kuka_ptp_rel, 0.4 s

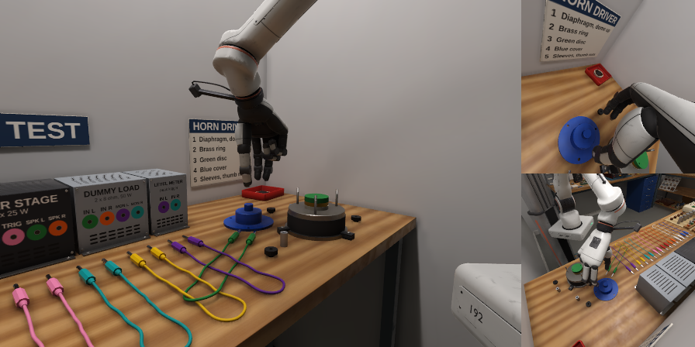R joints 38 23 97 -61 65 77, 466 -472 928, -2 1 -100, -33 -95 0, 76, tips 21 18 177, 34 115 178, 9 115 178, -14 57 93, -30 56 84. Torso joints 465. Base. Camera 422 260 1038, 4 -99 -14, -100 -4 0

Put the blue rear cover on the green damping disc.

PTP_REL {A1 -0.82, A2 4.26, A3 -1.50, A4 -0.79, A5 -2.42, A6 2.66}
SET_ring({ring_x 0.0, ring_y -0.2, ring_z 1.0})
